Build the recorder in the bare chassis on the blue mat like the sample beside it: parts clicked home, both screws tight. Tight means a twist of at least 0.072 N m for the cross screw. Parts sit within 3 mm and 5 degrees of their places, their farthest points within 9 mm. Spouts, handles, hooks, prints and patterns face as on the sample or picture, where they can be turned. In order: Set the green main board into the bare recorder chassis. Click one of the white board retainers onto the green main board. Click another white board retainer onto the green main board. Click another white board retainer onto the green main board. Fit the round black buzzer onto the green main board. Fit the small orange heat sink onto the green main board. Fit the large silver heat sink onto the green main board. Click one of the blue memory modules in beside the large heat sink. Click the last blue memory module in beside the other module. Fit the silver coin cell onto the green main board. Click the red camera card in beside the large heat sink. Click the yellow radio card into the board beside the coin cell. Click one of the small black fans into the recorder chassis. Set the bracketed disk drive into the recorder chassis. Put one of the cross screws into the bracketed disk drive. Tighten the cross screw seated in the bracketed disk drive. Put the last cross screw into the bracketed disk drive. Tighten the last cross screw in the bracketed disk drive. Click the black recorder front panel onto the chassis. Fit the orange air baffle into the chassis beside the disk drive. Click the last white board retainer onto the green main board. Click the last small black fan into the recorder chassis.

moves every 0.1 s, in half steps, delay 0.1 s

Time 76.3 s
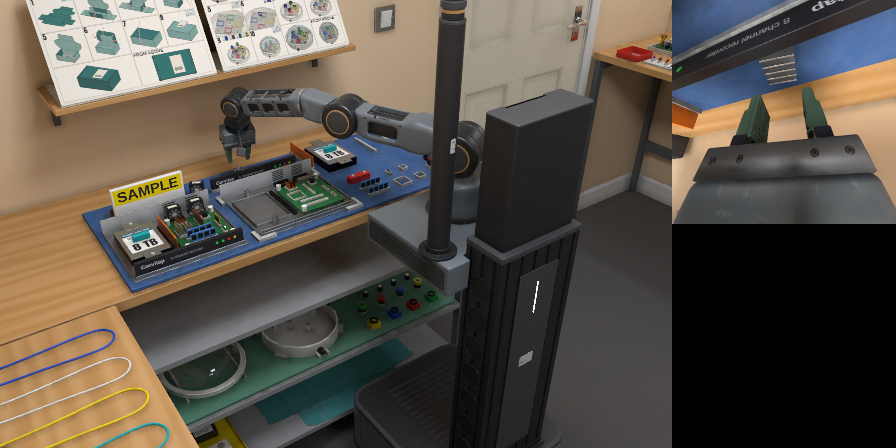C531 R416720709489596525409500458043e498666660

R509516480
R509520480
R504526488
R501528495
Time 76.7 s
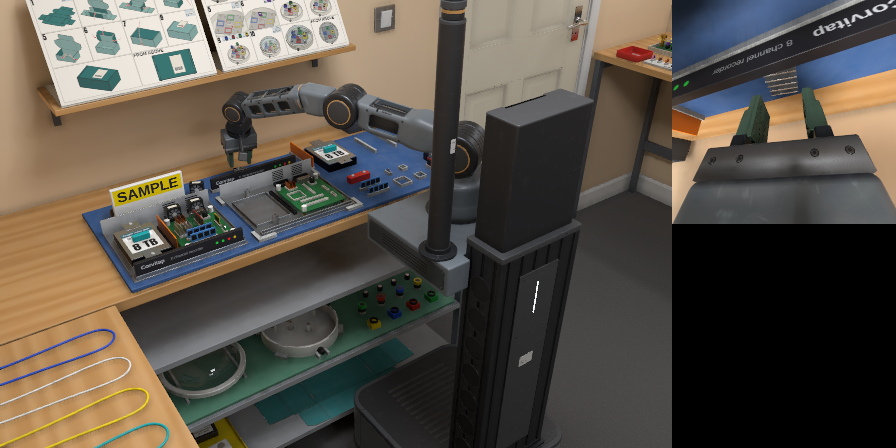C531 R417723705489596525409500458043e498658658

R501528497
R500524500
R500520500
R500512500
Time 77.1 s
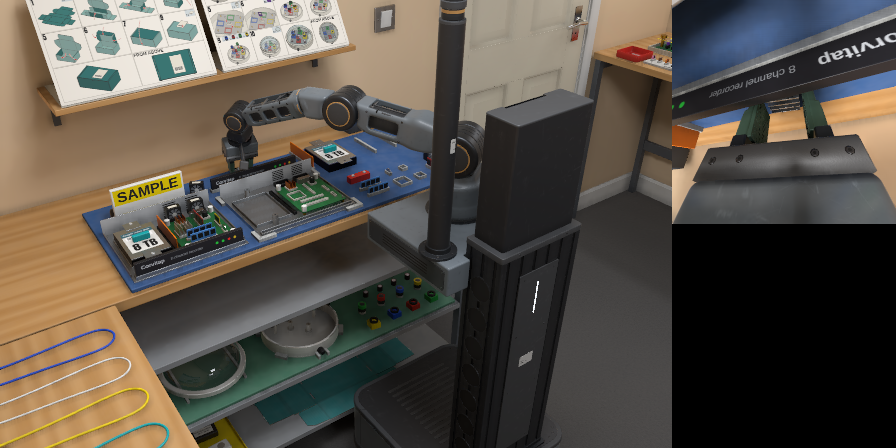C531 R417729705489596525409500458043e498660658

hold
hold
R500500500502500499481
hold
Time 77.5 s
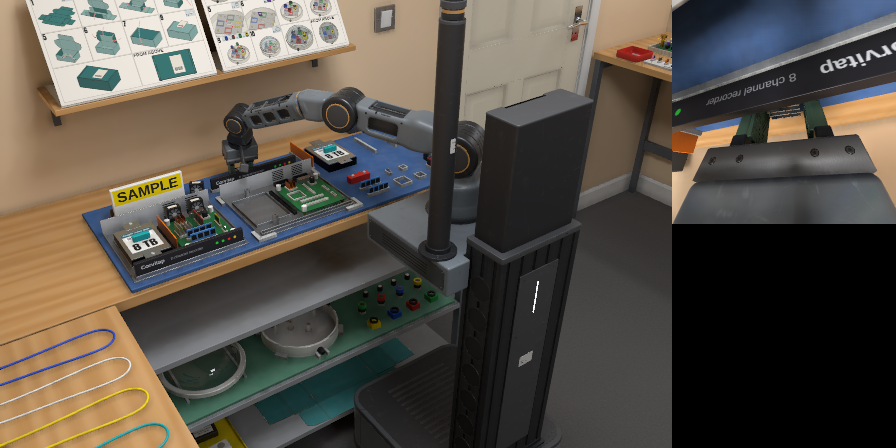C531 R417730705489596525409500458043e498661658

R500500500
hold
hold
hold
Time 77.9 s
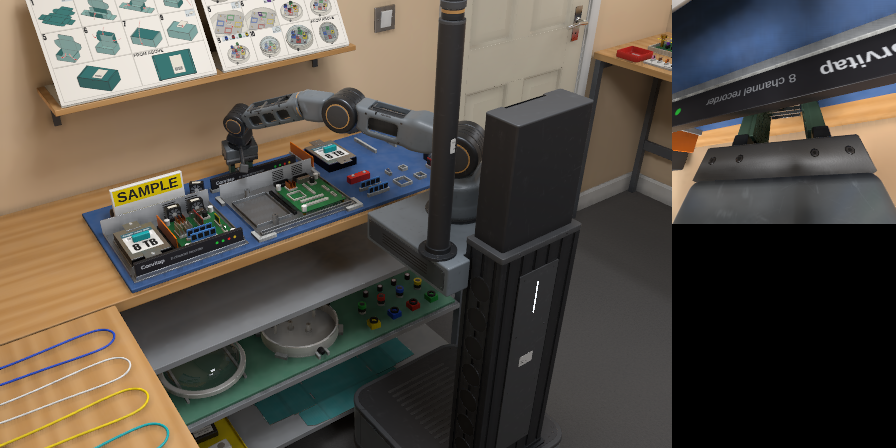C531 R417730705489596526409501458036e498661658

hold
hold
R500482500
R502462499
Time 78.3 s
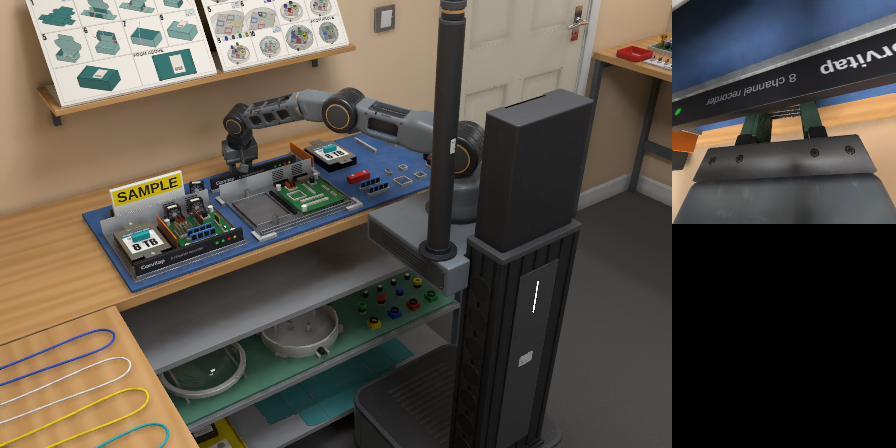C531 R417729705489596526409501458035e498660658

R511438491498504501500
R522428482498512501500
R538440470500532500500
R552468459499550498500
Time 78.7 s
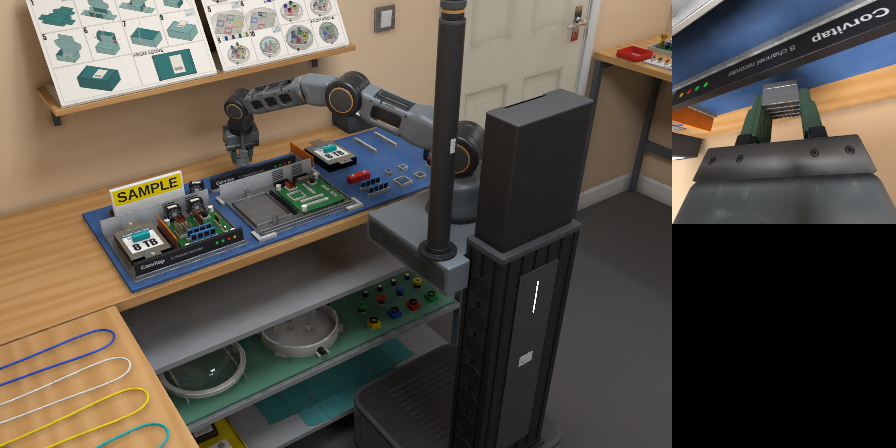C531 R422716701491596527405500470035e501645655

R561484451499558498500
R567492445500560500500
R568496442502560499500
R568500442499560498500
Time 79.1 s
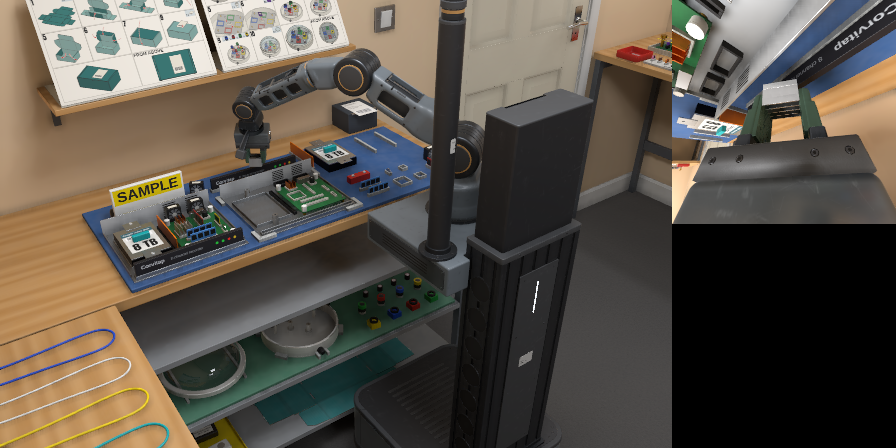C531 R436713690504596528401500513035e507631648

R568502442499560498500
R569502441499560498500
R569504441499560498500
R566508443499560498500
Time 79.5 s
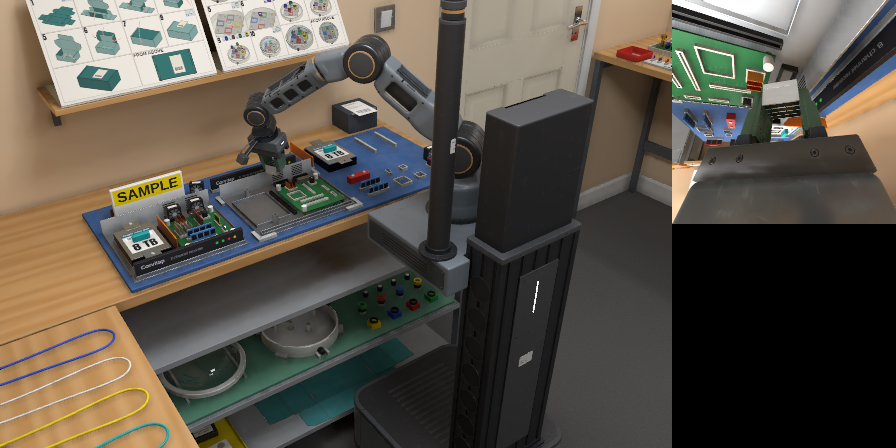C531 R451713677516596524417500555035e513622643

R558510448500558500500
R548514456500554500500
R537526468499536498500
R524538478499516498500
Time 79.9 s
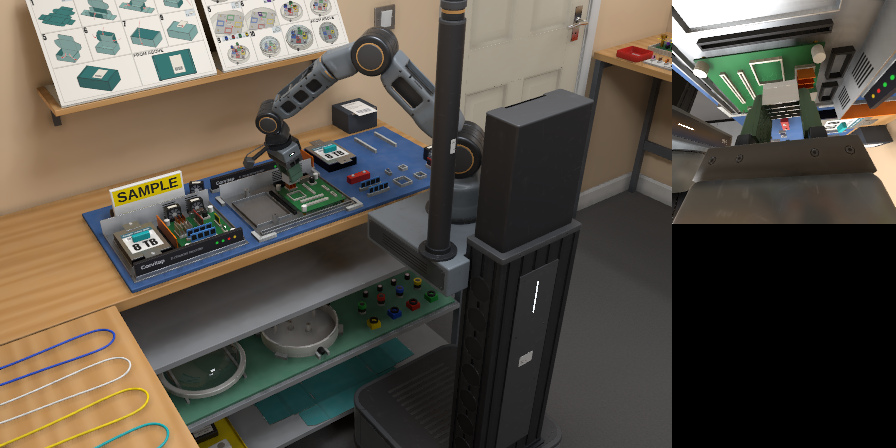C531 R462717668524596517442500582035e516618641

R512538488499506498500
R504530495500502500500
R500516500
hold
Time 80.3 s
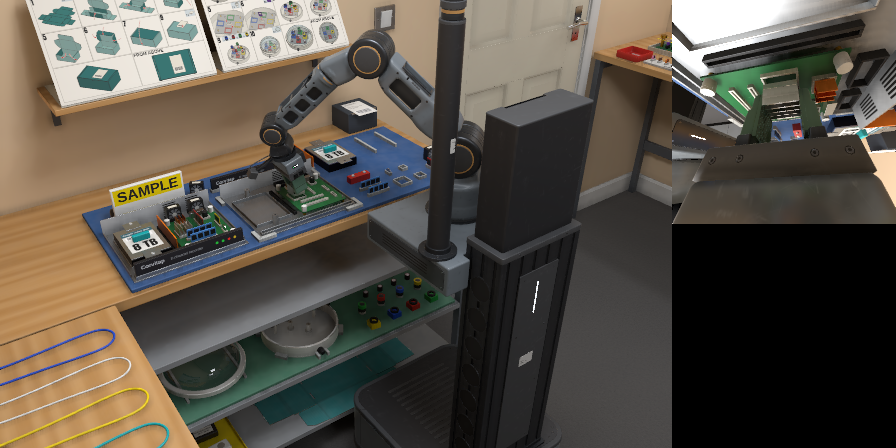C531 R464723666525596516445501583035e514620641

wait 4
R500502500
R500504500
R501506502
R501506502
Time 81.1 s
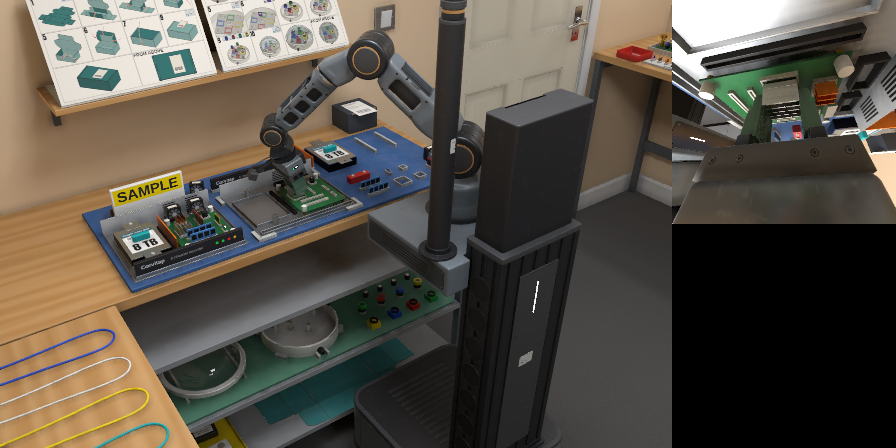C531 R464724666524596516444501583035e513620641

R500506500
R500506500
R500504500
hold
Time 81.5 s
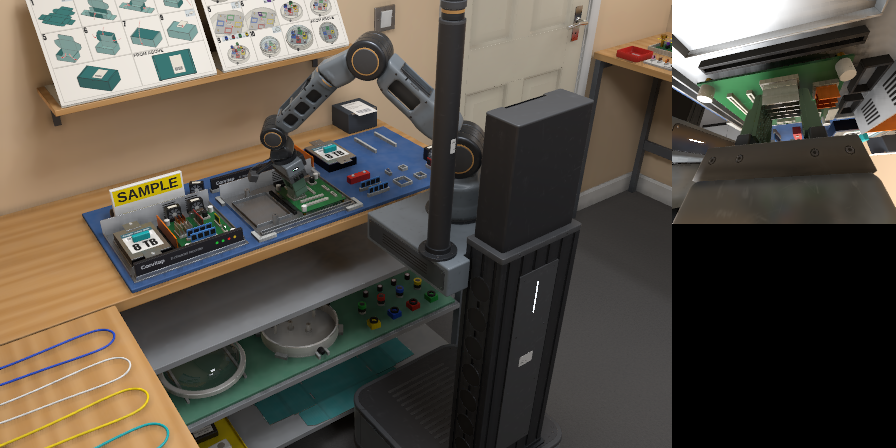C531 R464725666525596516444501583035e513621641

hold
R500500500
hold
R500506500
R500510500
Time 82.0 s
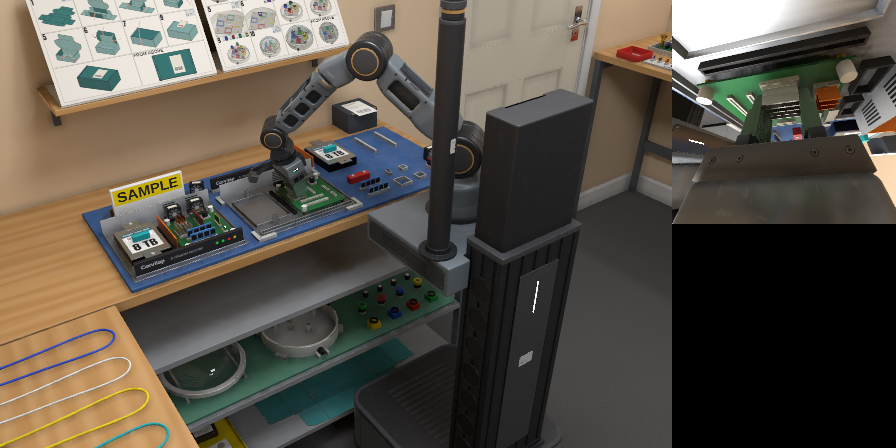C531 R464725666525596516444501583035e513621641

R500514500
R500520500
R500526500
R500530500
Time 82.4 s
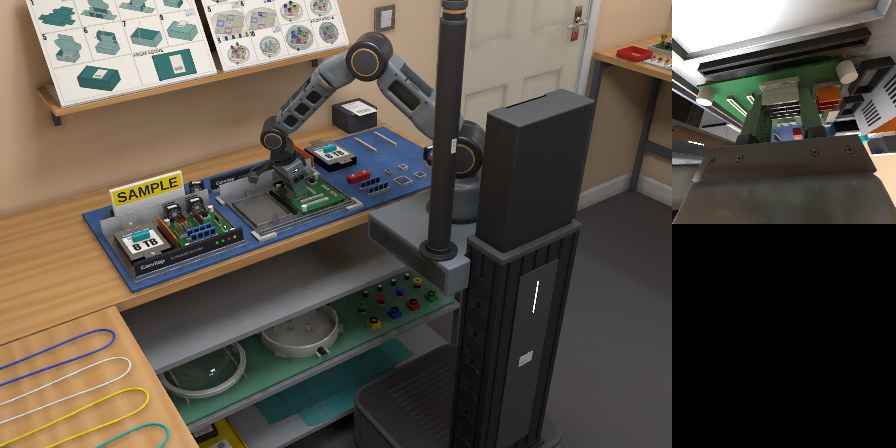C531 R464726666524596516444500583035e512621641

R500530500
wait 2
R500518500
R500508500
R501502502
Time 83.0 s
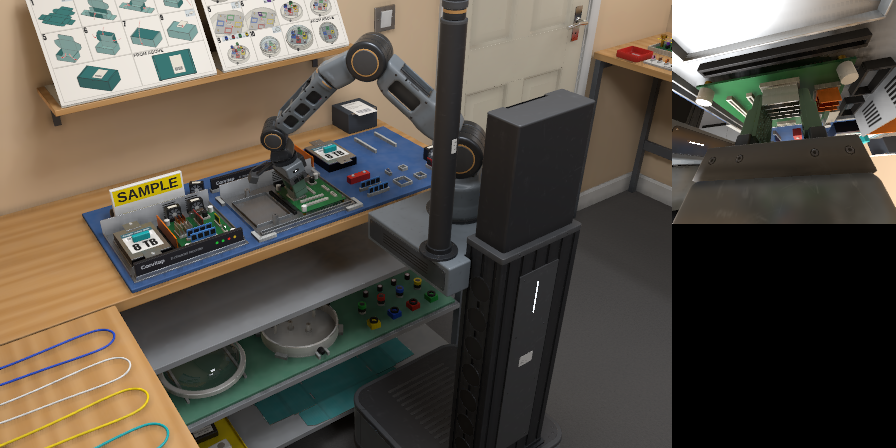C531 R464726666524596516444500583035e513621641

R500498500
hold
R500496500
hold
hold
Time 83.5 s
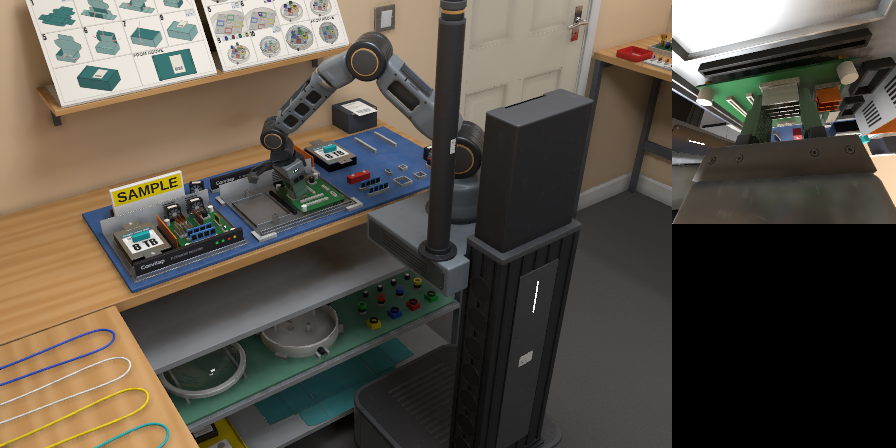C531 R464726666524596516444501583035e513621641

R500500500
hold
hold
hold
R500498500500500500515
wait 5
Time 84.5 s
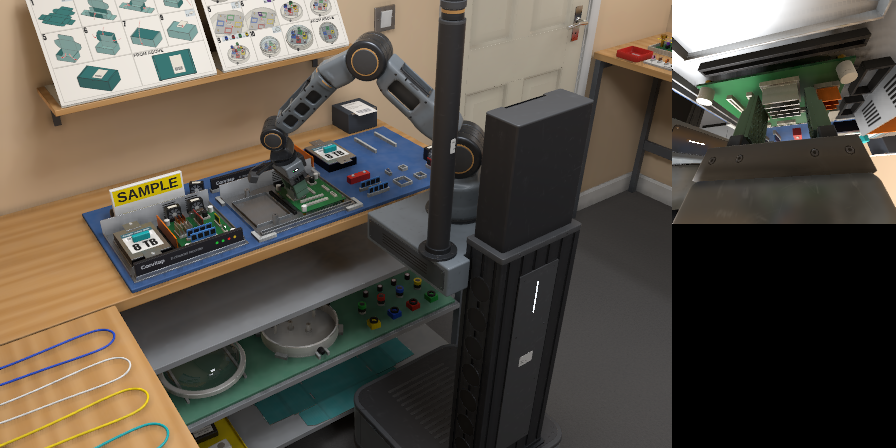C531 R464725666524596516444501583050e513621641

hold
hold
R505482501
R515464505498500501474
R545464517496500505500
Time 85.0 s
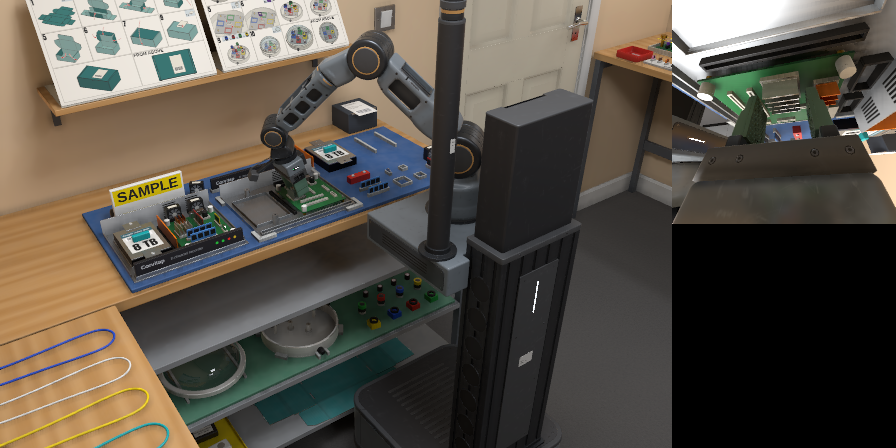C531 R465722667524596515444501583050e515618641

R576476529494500509500
R594490534493500511500
R599498536491500512500
R599502536491500512500
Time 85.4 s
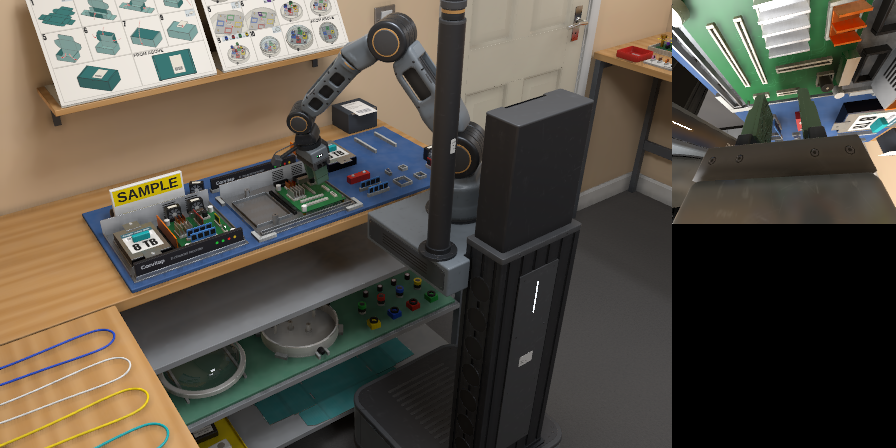C531 R484719673516598510444501583025e530608644

R599502536493500511500
R599500536493500511500
R599500536493500511500
R593502532492500510500
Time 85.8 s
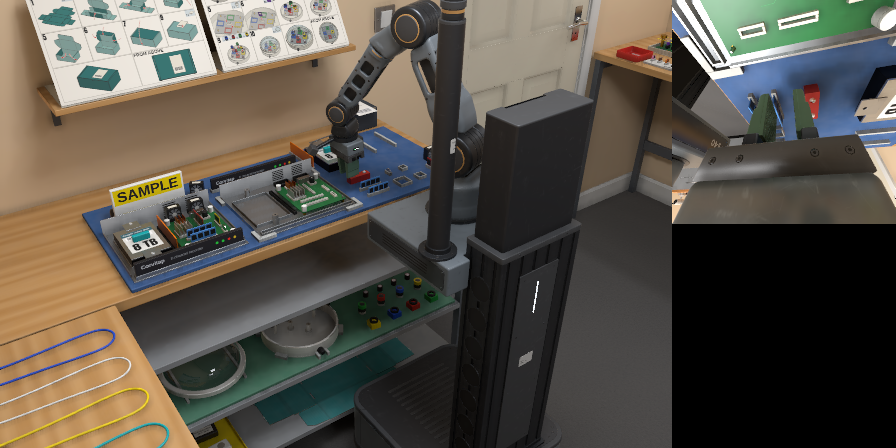C531 R506719681506600504444500583024e544603646

R582502530494500509500
R559500523497500507500
R536500513498500504500
R516500507
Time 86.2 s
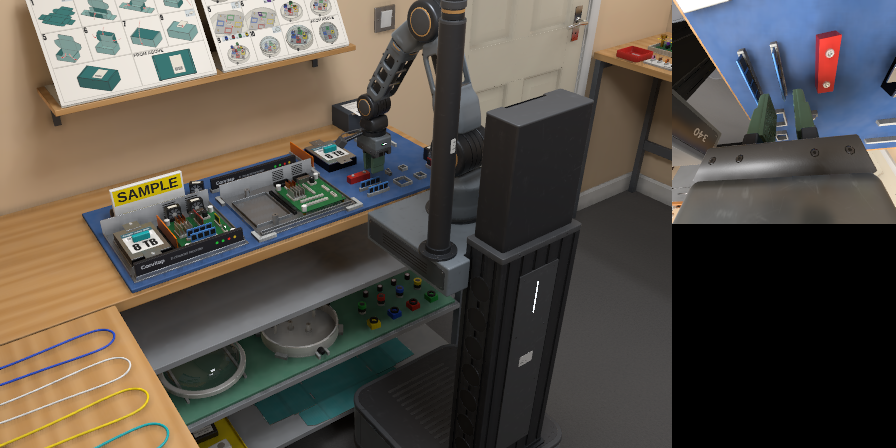C531 R519719686500600500444500583024e551601647

hold
hold
hold
hold
hold
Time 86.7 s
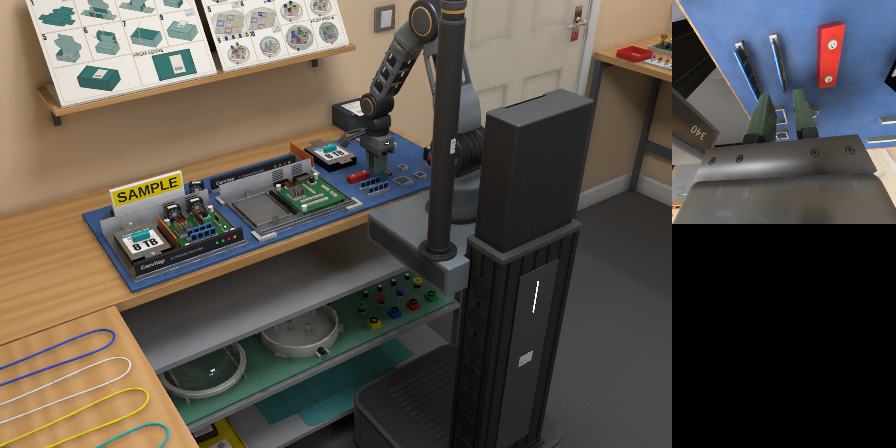C531 R519719686501600500444501583024e551601647

hold
R488510491500500500494
R475522482
R476532484
R484536489
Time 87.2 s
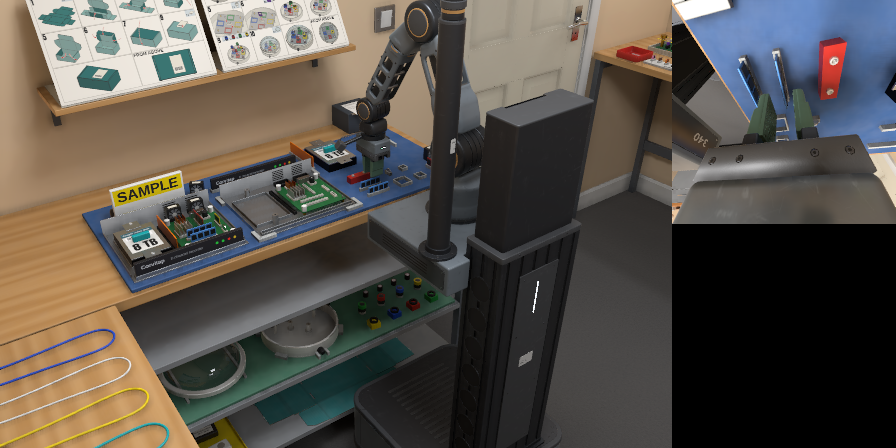C531 R516723684501600500444501583024e547603649

R494534494
R499528498
R500516500
hold
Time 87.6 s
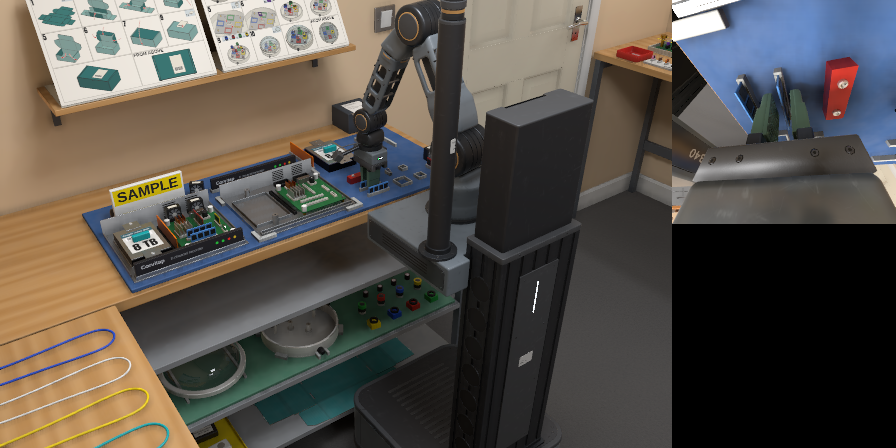C531 R515729683501600500444501583018e543605652

hold
R500498500500500500482
hold
R500500500
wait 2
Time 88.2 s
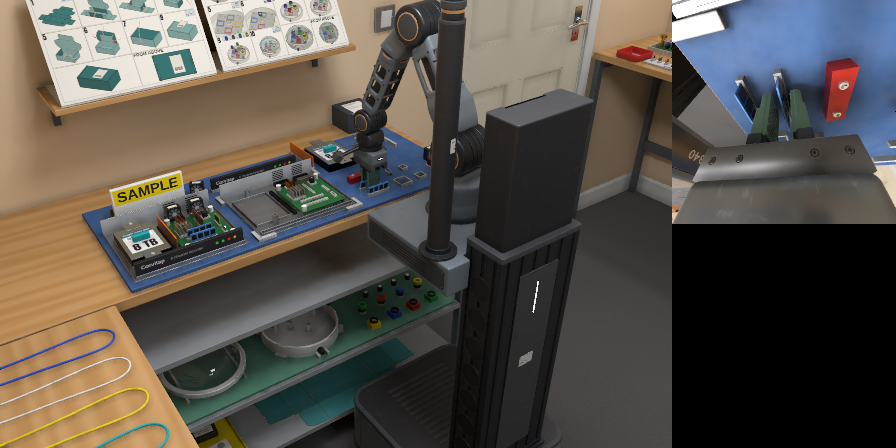C531 R515729683501600500444501583014e543605652

hold
hold
hold
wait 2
R497484499
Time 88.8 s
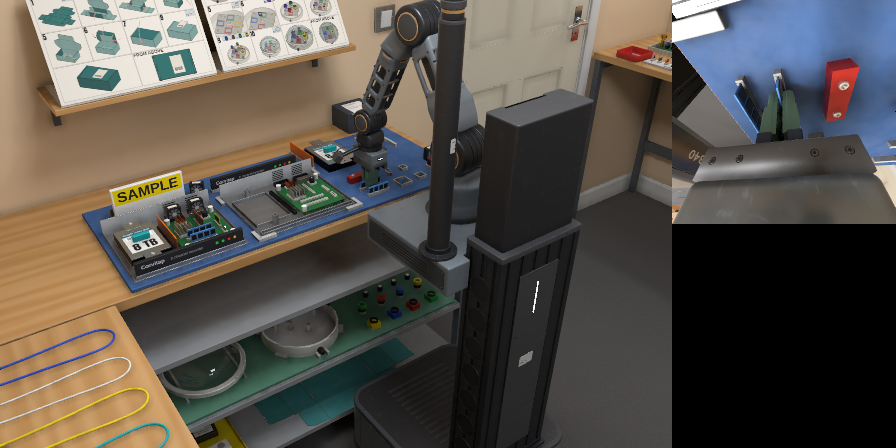C531 R515729683501600500444501583003e543605652

R492468495
R468462482
R438462468
R422472461
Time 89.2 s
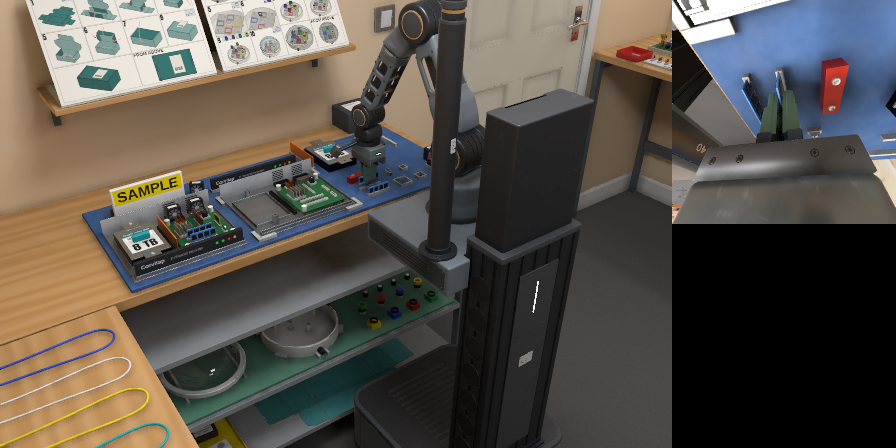C531 R510723680501600500444501583003e545603646

R417482457
R414488454
R411488454
R414488454
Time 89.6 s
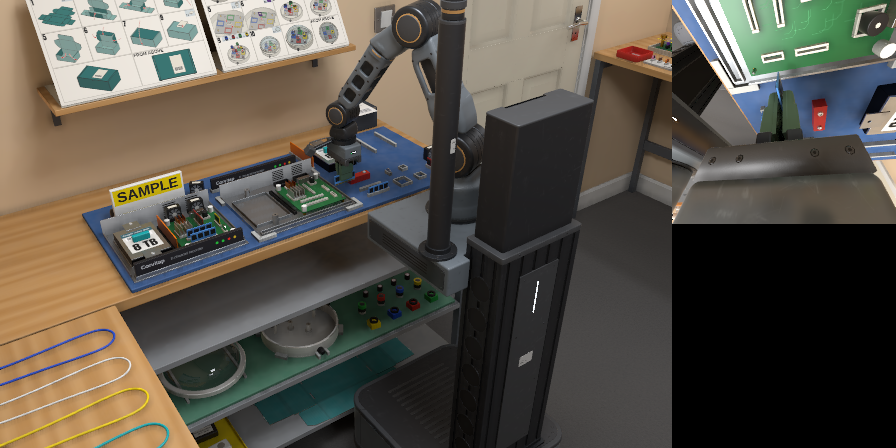C531 R492719671501600500444501583003e538604642

R420492457
R434506465
R452520475
R474526488
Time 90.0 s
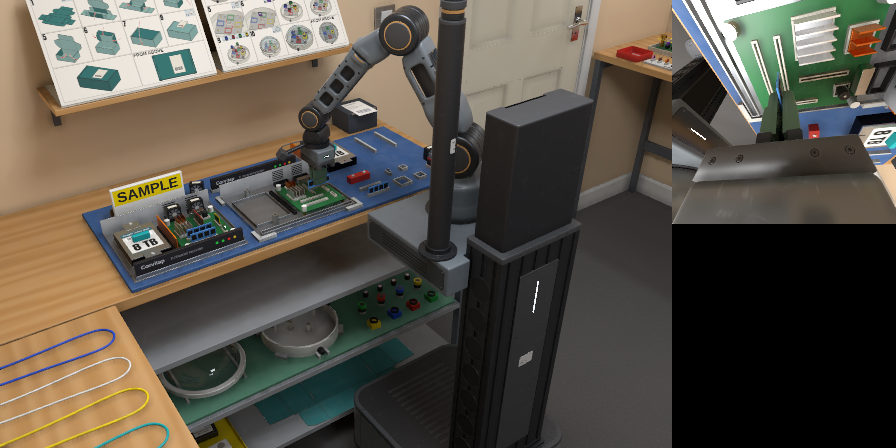C531 R476719662501600500444501583003e530608641

R491524496
R498514501
hold
hold
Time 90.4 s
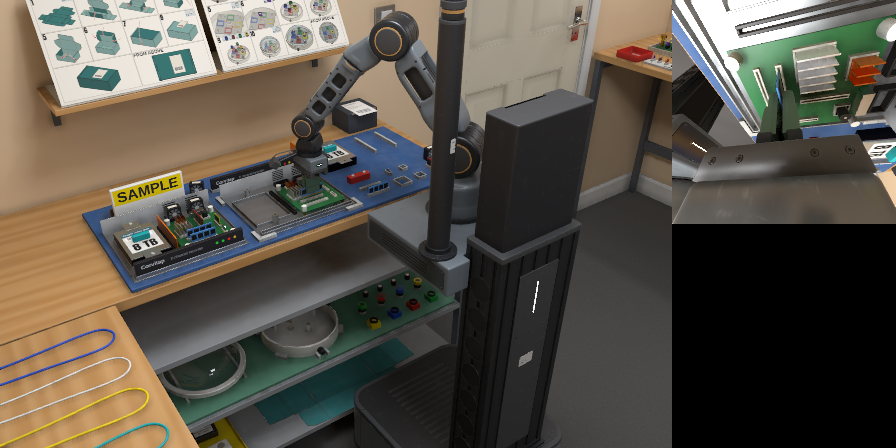C531 R474723661501600500444501583003e527610641

R502500499
hold
R500500500
hold
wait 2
